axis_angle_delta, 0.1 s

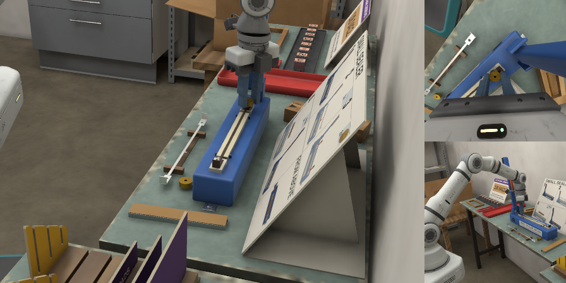R 707 -77 88, 0 0 -100, 86 52 0, 25. Base. Camera 506 -1198 592, 10 88 -47, 100 -9 4

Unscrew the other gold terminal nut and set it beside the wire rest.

position: -0.1 -0.1 0.0; rotation: 0.00 0.00 -1.00 12.5; gripper: 4.0
base: 0.0 0.0 0.0
